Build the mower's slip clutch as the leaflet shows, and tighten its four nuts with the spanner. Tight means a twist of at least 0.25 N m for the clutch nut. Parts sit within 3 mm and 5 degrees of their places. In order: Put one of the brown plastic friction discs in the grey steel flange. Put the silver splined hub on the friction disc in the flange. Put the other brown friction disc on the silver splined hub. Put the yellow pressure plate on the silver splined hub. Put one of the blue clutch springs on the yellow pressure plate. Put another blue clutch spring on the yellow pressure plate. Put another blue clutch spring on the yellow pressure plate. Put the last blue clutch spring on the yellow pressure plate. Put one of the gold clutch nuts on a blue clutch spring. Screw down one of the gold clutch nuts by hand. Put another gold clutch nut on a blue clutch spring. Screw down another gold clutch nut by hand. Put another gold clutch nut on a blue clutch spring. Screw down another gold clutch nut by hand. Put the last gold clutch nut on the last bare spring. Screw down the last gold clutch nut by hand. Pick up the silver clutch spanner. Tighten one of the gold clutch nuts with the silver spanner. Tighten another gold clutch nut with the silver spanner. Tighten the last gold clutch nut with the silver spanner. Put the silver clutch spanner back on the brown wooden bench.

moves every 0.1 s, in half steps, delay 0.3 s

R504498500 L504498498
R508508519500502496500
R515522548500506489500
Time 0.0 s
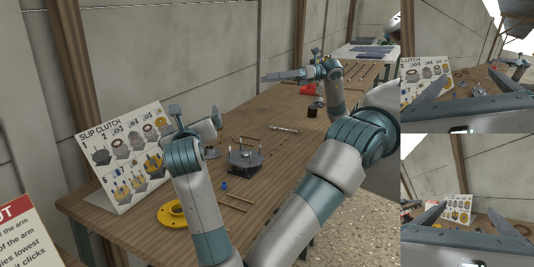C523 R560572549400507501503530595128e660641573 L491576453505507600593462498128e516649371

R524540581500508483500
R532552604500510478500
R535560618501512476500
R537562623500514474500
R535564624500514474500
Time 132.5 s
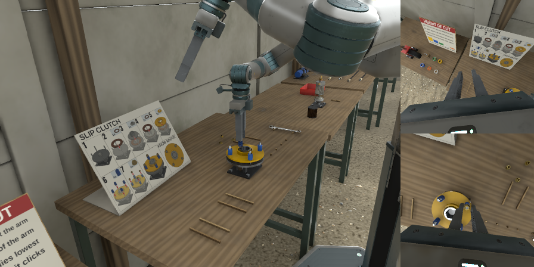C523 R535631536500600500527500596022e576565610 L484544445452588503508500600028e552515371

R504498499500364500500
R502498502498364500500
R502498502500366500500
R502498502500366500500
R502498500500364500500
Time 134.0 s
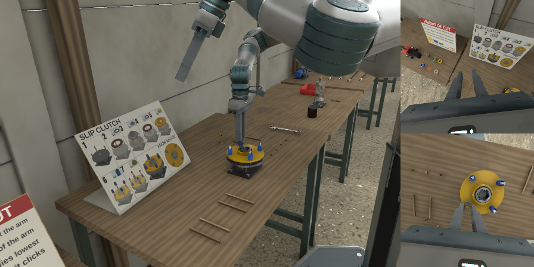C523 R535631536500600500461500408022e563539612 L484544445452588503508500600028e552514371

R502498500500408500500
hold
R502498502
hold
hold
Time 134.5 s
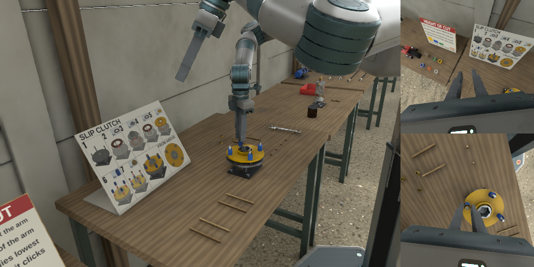C523 R535631536500600500546500411022e560533611 L484544445452588503508500600028e552514371

R502498502500500500487
hold
R502500502
hold
R502500502500508500496
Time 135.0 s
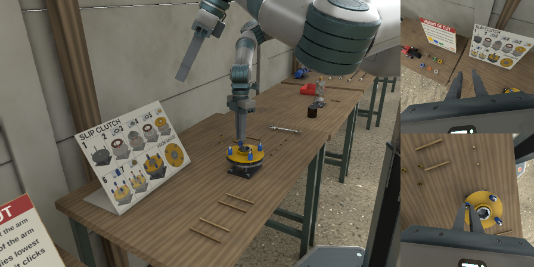C523 R535631536500600500549500413013e560533611 L484544445452588503508500600028e552514371

R502500502500544500500
R502500502500588500500
R502500502500620500500
R502500502500632500500
R502500502500636500500e513532504
R502500502500636500500
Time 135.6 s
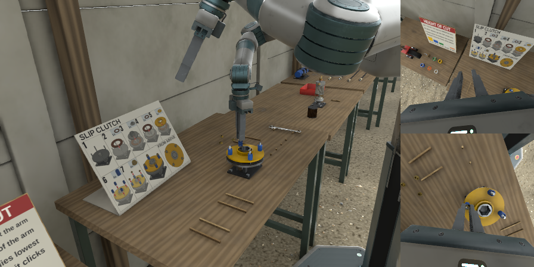C523 R535631536500600500510500401012e562536612 L484544445452588503508500600028e552514371

R502500502500636500500
R502500502500636500500
R502500502500636500500
R502500502500636500500
R502498502500636500500
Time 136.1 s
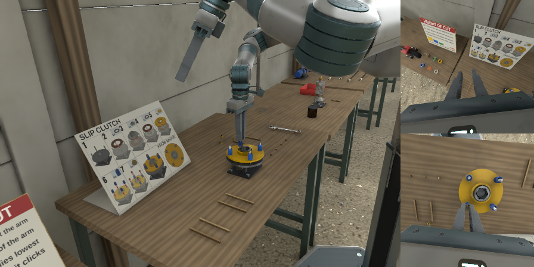C523 R535631535500600500422500438012e565544612 L484544445452588503508500600028e552515371

R503498504500636500500
R503498504500636500500
R503498504500636500500
R503498504500636500500
R503498504500636500500e517534493
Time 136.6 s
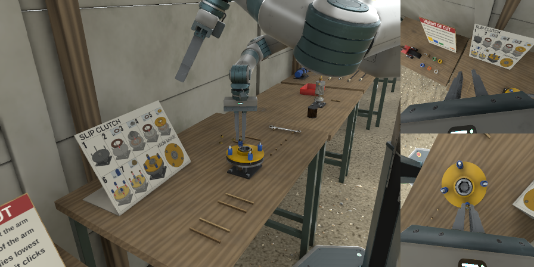C523 R535631535500600500406500533012e569552612 L484544445452588503508500600028e552515371

R502498502500636500500
R502498502500636500500
R502498502502634500500
R502498502502634500500
R502498502502634500500
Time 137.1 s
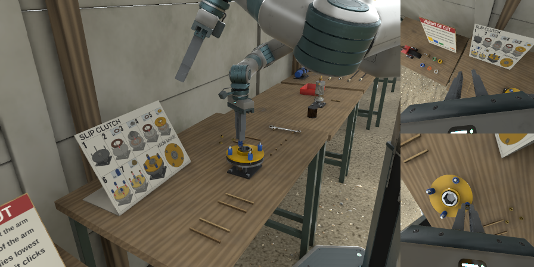C523 R535631536500600500478501598012e574560611 L484544445452588503508500600028e552514371

R502498502500636500500
R502498502500636500500
R502498502500636500500
R502498502500636500500
R502498502500628500500
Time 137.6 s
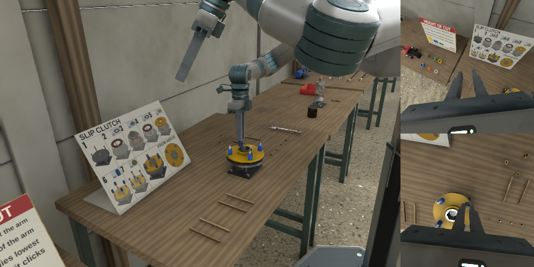C523 R535631536501600500571500571012e579570608 L484544445452588503508500600028e552514371

R502498502500590500500
R502498502500548500500
hold
hold
hold
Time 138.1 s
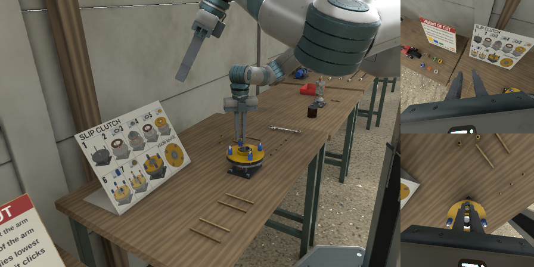C523 R535631536500600500600500502012e584578604 L484544445452588503508500600028e552514371

R502498502500500500510
hold
hold
hold
R502500502500492500500
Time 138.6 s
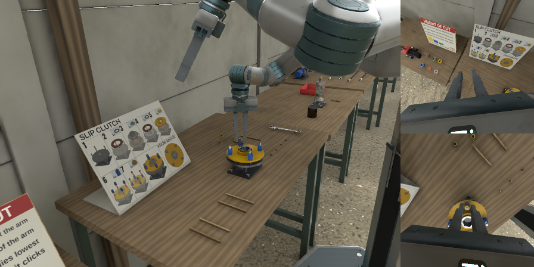C523 R535631536500600500600500498022e584579603 L484544445452588503508500600028e552514371

R502500502500454500500
R502498502500412500500
R502498502500380502500
R502498500500368502500
R504498499500366500500
R502498500500364500500
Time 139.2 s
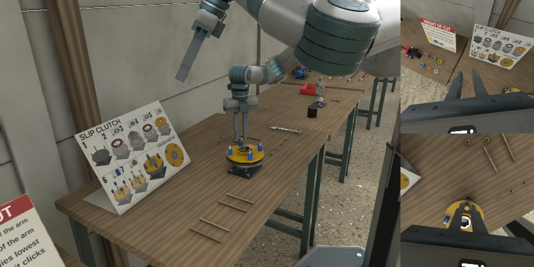C523 R535631536501600500596499529022e583577605 L485544445452588503508500600028e552515371

R502498502500364498500
R502498502500364500500
R502498502498366500500
R502498500498366500500
R502498502500366500500
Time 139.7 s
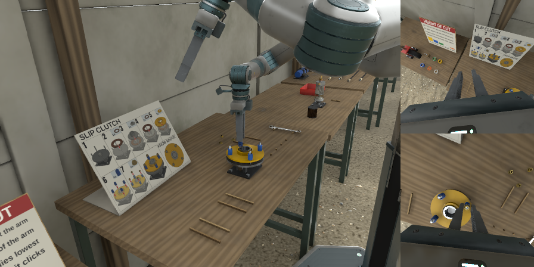C523 R535631536500600501517499598022e576565610 L484544445452588503508500600028e552514371

R502496502500364500500
R502496502500364498500e475452506
R502496500500364498500
R502498500500364500500
R502498500500364500500
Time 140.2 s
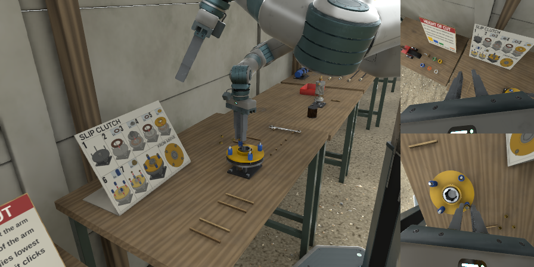C523 R535631536500600500426500568022e571555612 L484544445452588503508500600028e552514371

R504498501498366500500
R502498502500366500500
R502498502500366500500
R502498500500364500500
R502498502500364498500
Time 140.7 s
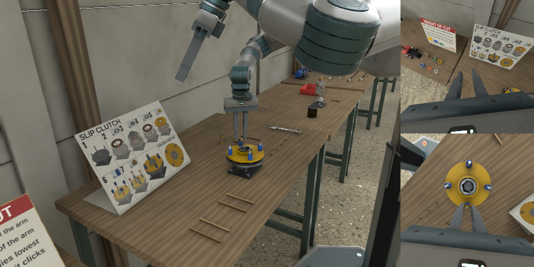C523 R535631536500600500403500474022e567547613 L484544445452588503508500600028e552514371

R502498502500364500500
R502498502500364500500e478458492
R502498502500364500500
R502498500500364500500
R504498499500372500500
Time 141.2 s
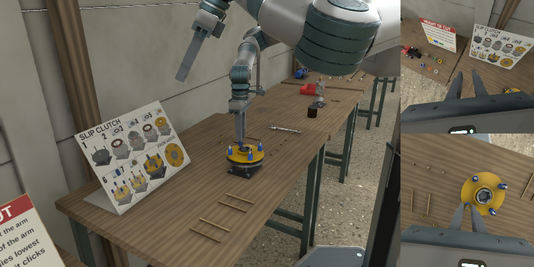C523 R535631536500600500470500404022e563539612 L484544445452588503508500600028e552514371

R504498499500410500500
R502498502500452500500
hold
hold
hold
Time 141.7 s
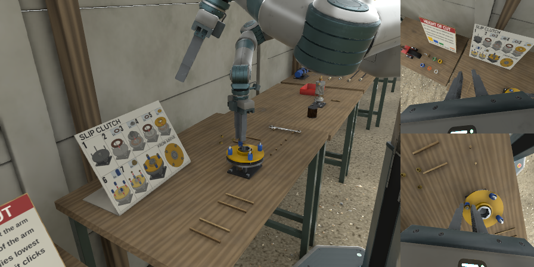C523 R535631536500600500546500411022e560533611 L484544445452588503508500600028e552514371

R502498500500502500487
hold
hold
hold
R502500502500506500500
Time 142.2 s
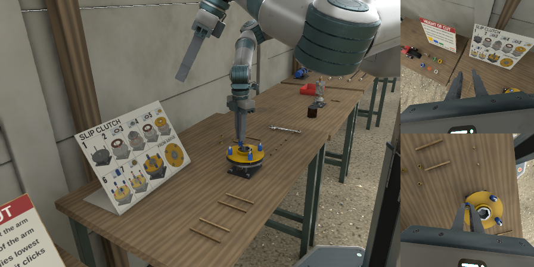C523 R535631536500600500548500412012e560533611 L484544445452588503508500600028e552514371

R502500502500544500496
R502500502500588500500
R502498502500620500500
R502498502500632500500
R502498502500634500500
R500498502500636500500
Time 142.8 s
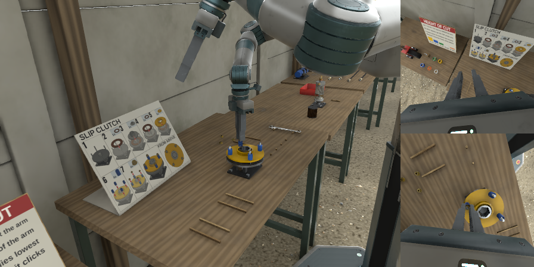C523 R535631536500600500520500402012e562536612 L484544445452588503508500600028e552515371

R500498502500636500500
R500498502500636500500
R502498502500636500500e514532500
R503498504500636500500
R503498504500636500500
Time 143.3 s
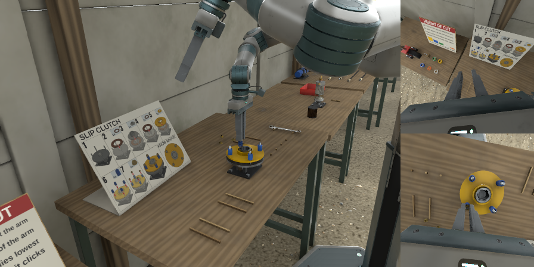C523 R535631535501600500428500431012e565544613 L484544445452588503508500600028e552514371

R503498504500636500500
R503498504502636500500
R503498504502634500500
R503498504502634500500
R503498504500636500500
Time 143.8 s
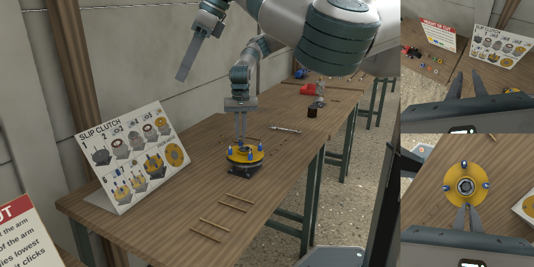C523 R535631535500600499401500514012e568550613 L484544445452588503508500600028e552514371

R503498504500636500500
R503498504500636500500
R503498504502636500500
R504498501502636500500e518538485
R504498501502636500500
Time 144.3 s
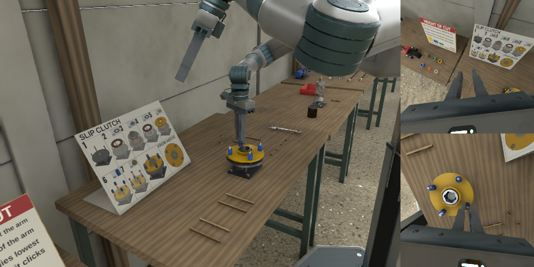C523 R535631535500600500468501595012e574561611 L484544445452588503508500600028e552514371

R504498501500634500500
R504498501500634500500
R504498501500634500500
R502498502500636500500
R502498502500628500500
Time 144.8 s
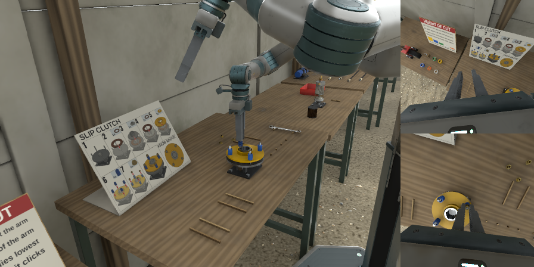C523 R535631536500600500563500578012e579570608 L484544445452588503508500600028e552514371

R502498502500592500500
hold
hold
hold
hold
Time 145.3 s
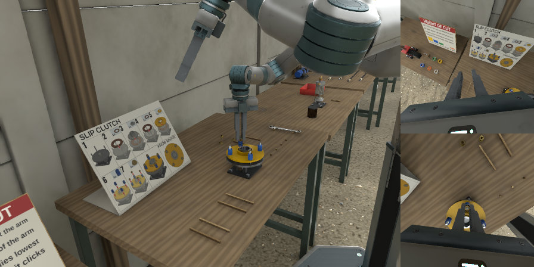C523 R535631536500600500600500505012e584578604 L485544445452588503508500600028e552514371

R502498502500500500510
hold
hold
hold
R504498499500492500500
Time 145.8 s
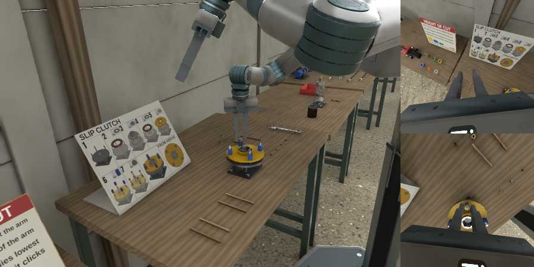C523 R535631536500600500600500498022e584579604 L484544445452588503508500600028e552514371

R502498500500456500500
R502498502500414500500
R502498502500384500500
R502498502500372500500
R502498502500370500500
R502498502498368500500
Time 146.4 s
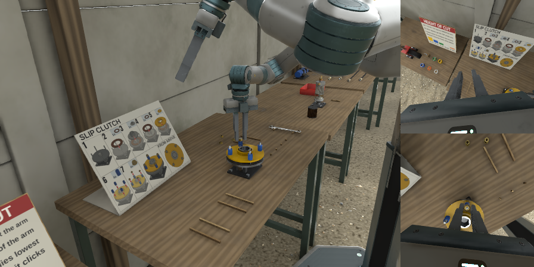C523 R535631536500600500593500537022e581574606 L484544445452588503508500600028e552514371

R502498500498368500500
R502498502498368500500
R502498500500368500500
R502498500500368500500
R502498500500368500500
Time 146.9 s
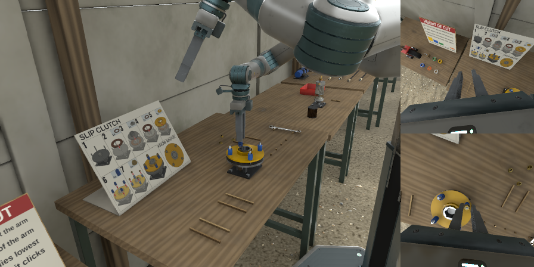C523 R535631536500600500521500598022e576565610 L484544445452588503508500600028e552514371

R502498502500368500500
R502498502500368500500e475454506
R502496502500368500500
R502496502500368498500
R502498502500376498500
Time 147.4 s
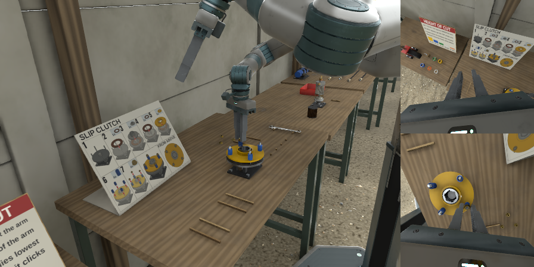C523 R535631536500600500430500572022e571556612 L484544445452588503508500600028e552514371

R502498502500412498500
R502498502500454500500
R502498500
hold
hold
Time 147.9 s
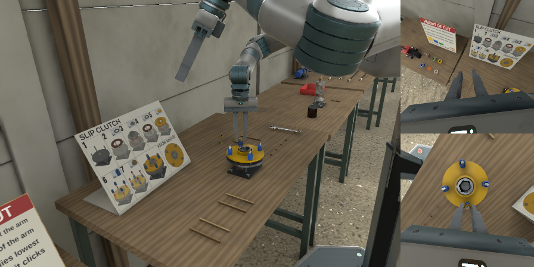C523 R535631536500600500400500503022e567549613 L484544445452588503508500600028e552515371

R502498502500500500487
R502498502
hold
hold
R502498502498508500500
R502498502500540500496
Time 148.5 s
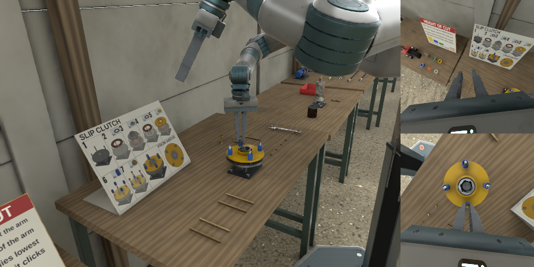C523 R535631536500600500400500502012e567549613 L484544445452588503508500600028e552515371

R502498502500580500500
R502498502500608500500
R502498502500620500500
R502498502500622500500
R502498502500622500500
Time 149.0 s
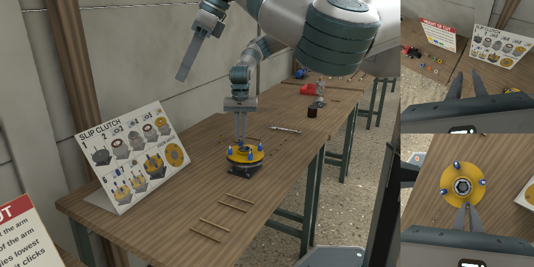C523 R535631536500600500407500538012e569552613 L484544445452588503508500600028e552515371

R502498502500622500500
R502498502500622502500
R502498502500622500500e516532489
R502498502500622500500
R502498502500622500500
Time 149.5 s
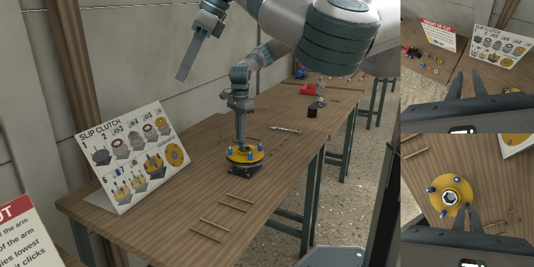C523 R535631536501600500473500596012e574560611 L484544445452588503508500600028e552515371

R502498502502624500500
R502498502502624500500
R502498502502616500500
R503498504500582500500
hold
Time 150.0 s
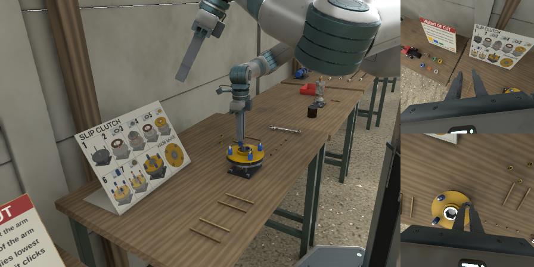C523 R535631535500600500559500580012e578568609 L484544445452588503508500600028e552514371

R503498504500514500500
hold
hold
R503498504502500500510
hold
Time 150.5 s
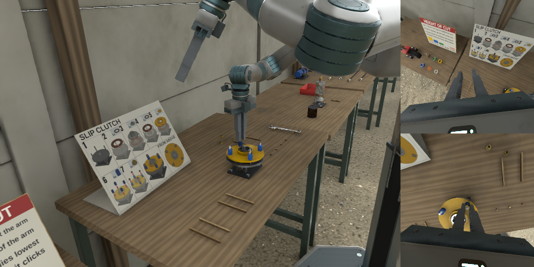C523 R535631535500600499584500554012e580572607 L484544445452588503508500600028e552514371

hold
R502498500
R502498500500492500500
R502498500498458500500
R502498500498418500500
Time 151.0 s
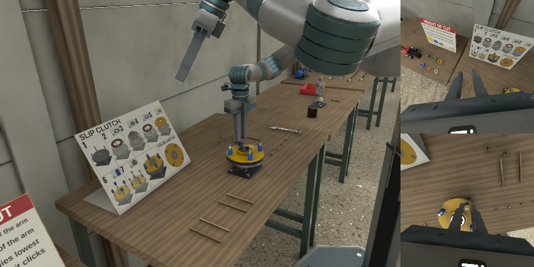C523 R535631536501600500584499554022e580572607 L484544445452588503508500600028e552514371

R502498500500388500500
R502498502500376502500
R502498502500372500500
R502498502498372500500
R502496500498372500500
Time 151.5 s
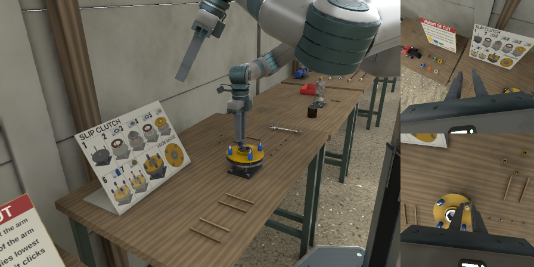C523 R535631536500600500542499591022e577566609 L484544445452588503508500600028e552514371

R502498502500374500500
R504498501500374500500
R502498502500380500500
R502498502500414500500
hold
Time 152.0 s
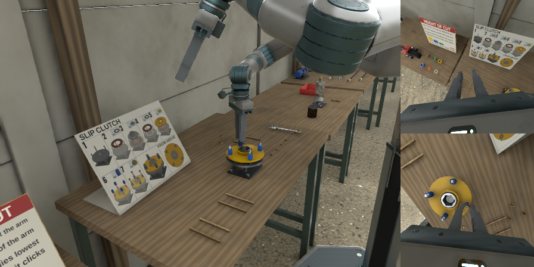C523 R535631536500600500451500587022e572558612 L484544445452588503508500600028e552514371

hold
hold
hold
R502472502500490500500
R501452506500482500500
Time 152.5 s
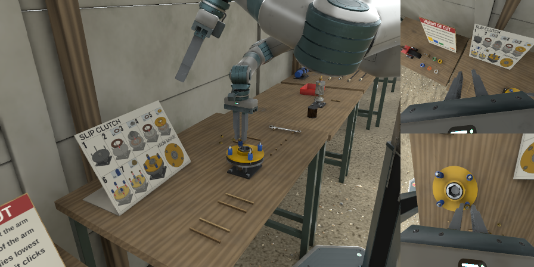C523 R535631536500600500422500563022e571555612 L484544445452588503508500600028e552514371

R499452520500474500500e492460522
R501474540500472500500
R500504571500466500500
R498524598500460500500
R498536618500456498500
R497540624500454500500
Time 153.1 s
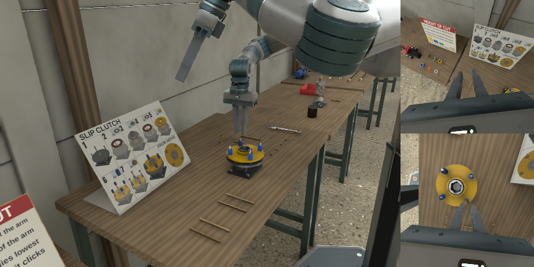C523 R534625540500600500414500550022e571548618 L484544445452588503508500600028e552515371

R497540624500452500500
R497540624500452500500
R495540623500452500500
R495540623500454500500
R495540623500454502500
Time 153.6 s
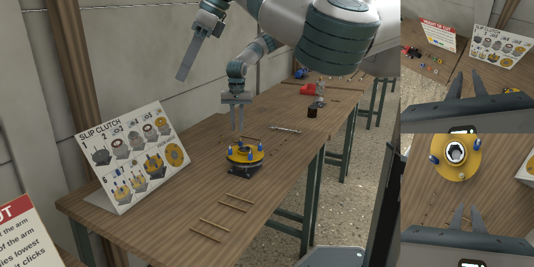C523 R534633565500600500402500519022e584544633 L485544445452588503508500600028e552515371

R496538618500456502500
R497530602500462502500
R499524577500470500500e519490515
R500512545500482500500e507492507
R501504520e498494500
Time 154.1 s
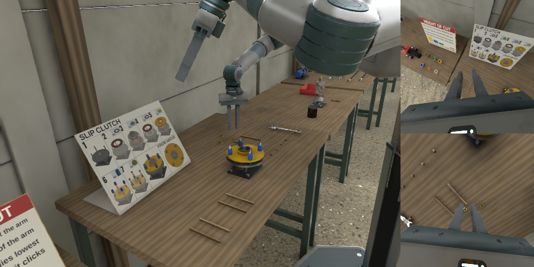C523 R532642591500600500401500485022e594541642 L484544445452588503508500600028e552515371

R501500504
hold
hold
hold
hold
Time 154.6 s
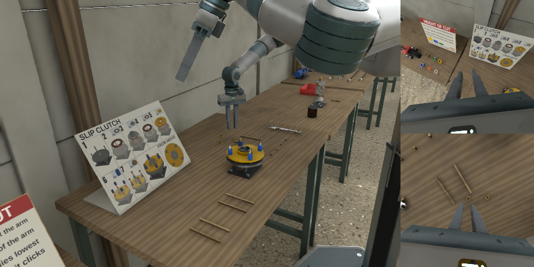C523 R532644599500600500403500475022e596540643 L484544445452588503508500600028e552514371

R502496498
R501496496
hold
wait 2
R504522489500490500500
R505546481500484500500
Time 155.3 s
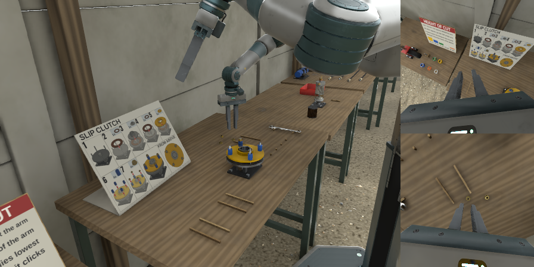C523 R532644598500600500403500475022e595540643 L484544445452588503508500600028e552514371

R506558477502480500500
R505554481502484502500
R504542487500490502500
R505534493
R504520497
hold
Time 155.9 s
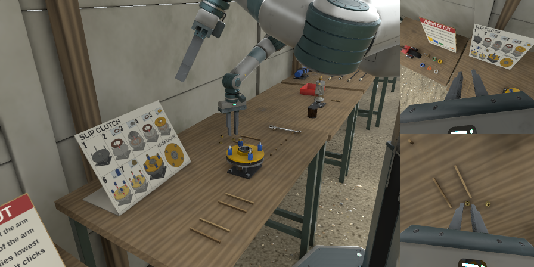C523 R532653595500600500406500465022e593546639 L484544445452588503508500600028e552514371

hold
hold
R502498498500500500478
hold
hold
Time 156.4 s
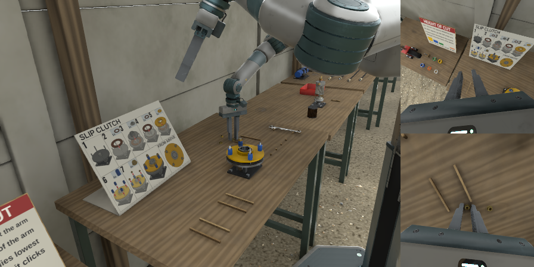C523 R533657594500600500407500464022e593547638 L485544445452588503508500600028e552514371

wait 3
R502470500500490500500
R503440495500482500500
R505420481500474500500
R512422461500470500500
R519430432500466500500
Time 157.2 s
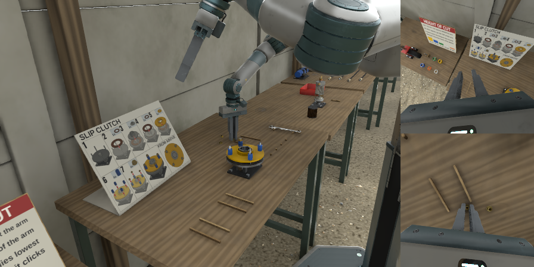C523 R533655594500600500408500461012e593545639 L484544445452588503508500600028e552514371

R526440404500462500500
R529444385500460498500
R532448379502458498500e443492461
R531448383500456500500
R532450389500456500500
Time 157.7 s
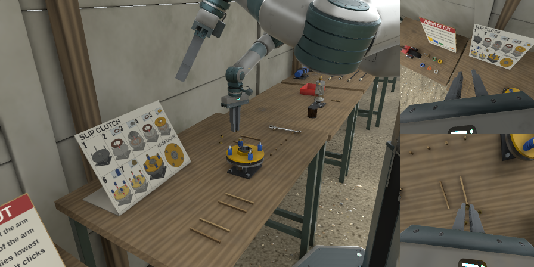C523 R536640582499600500420499440012e589540639 L485544445452588503508501600028e552514371

R534450391500458500500
R538450390500462498500
R536454390500462498500
R532460393500460498500
R524468392500458500500
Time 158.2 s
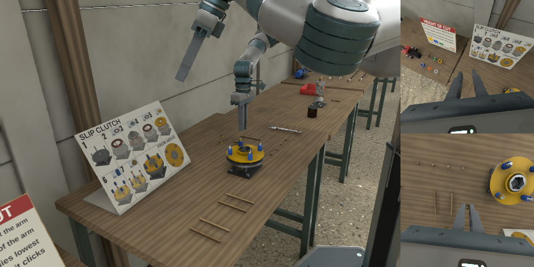C523 R541630560499600500440500420012e580539632 L484544445452588503508500600028e552515371

R519474397500456500500
R514482414498462500500
R511490435498468500500
R509498456498480500500
R507504468
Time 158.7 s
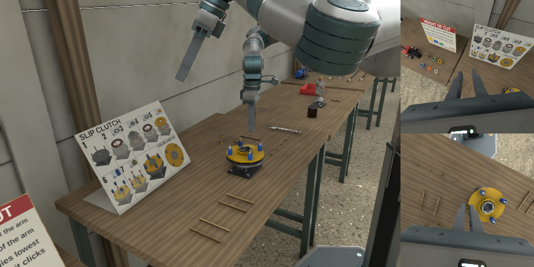C523 R547622534500600500470500405012e564539614 L484544445452588503508500600028e552514371

R505512481
R503518491
R502518498
R502514500
R502508502
